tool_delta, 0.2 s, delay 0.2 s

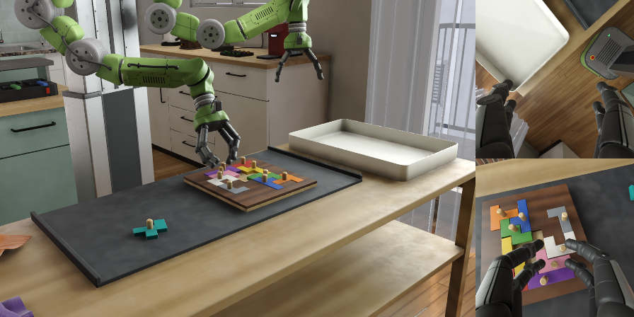R -51 409 1202, 27 82 -51, -89 2 -45, 32, tips 18 -24 146, 18 24 146, -18 24 147, -18 -24 147. L 205 268 1656, 3 99 -12, -100 4 6, 126, tips 18 74 147, 18 -74 147, -18 -74 147, -18 74 147. Base. Camera 484, -1 32 95, 100 2 0

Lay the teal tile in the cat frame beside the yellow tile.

R547559507489499514501t500499500i500501500m500501500r500501500 L500500500 B500500500
